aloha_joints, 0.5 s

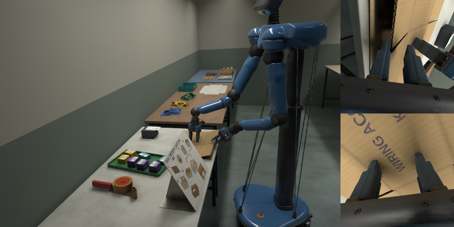R joints -13 22 55 6 -71 -44, 559 -84 28, 9 12 -99, -82 58 0, 55. L joints -48 -16 89 -49 -35 -26, 405 4 55, 78 -20 -60, 58 -16 80, 24. Torso joints 770. Base. Camera 505 1772 850, 12 -95 -30, -99 -10 -7
[-0.830, -0.282, 1.559, -0.854, -0.618, -0.452, 0.26, -0.224, 0.388, 0.966, 0.102, -1.247, -0.759, 0.58, 0.770, 0.000, 0.000, 0.000]

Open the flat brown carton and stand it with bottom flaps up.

[-0.752, -0.239, 1.650, -0.703, -0.641, -0.673, 0.24, -0.226, 0.385, 0.939, 0.101, -1.222, -0.763, 0.60, 0.770, 0.000, 0.000, 0.000]
